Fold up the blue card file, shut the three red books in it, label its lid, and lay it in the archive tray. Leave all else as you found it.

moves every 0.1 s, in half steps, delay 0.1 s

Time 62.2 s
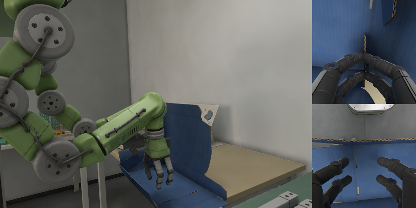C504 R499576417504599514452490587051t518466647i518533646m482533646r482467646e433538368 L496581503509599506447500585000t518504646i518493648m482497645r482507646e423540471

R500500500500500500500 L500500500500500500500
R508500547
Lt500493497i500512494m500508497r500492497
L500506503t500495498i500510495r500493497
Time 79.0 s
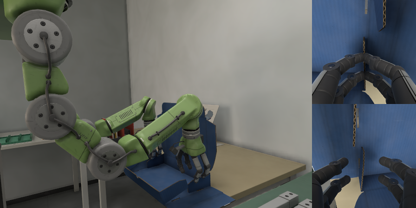C504 R532577435505597524445483582053t518466647i518534647m482534646r482466646e465544386 L495582503509599506446500584000t518504646i518494647m482497646r482507645e422541471

hold
hold
R492494462500500506500
R486486422500498514500
R485486407500498517500
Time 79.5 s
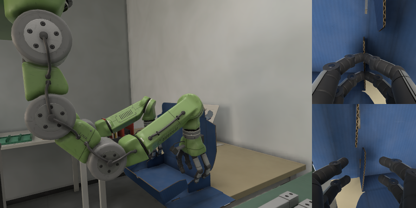C504 R531576429503597524445481582053t518466647i518534647m482534646r482466646e465543383 L495582503509599505446500584000t518503646i518494647m482497646r482507645e422541471

R482492407502500516500
R476508410504500518500e476474465 Le496508499
R471524416506498520500e470468468 Le496510499
R465538421507498518500e469474472 Le496510499
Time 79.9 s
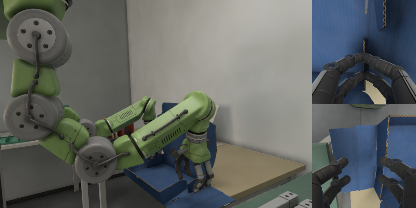C504 R526575409490596527448472581053t518466647i518534647m482534646r482466646e460538375 L495582503509599506446500584000t518504646i518494647m482497646r482507645e422542471

R465546430509500517500
R477552452506500511500
R488558478
R496558493499500501500
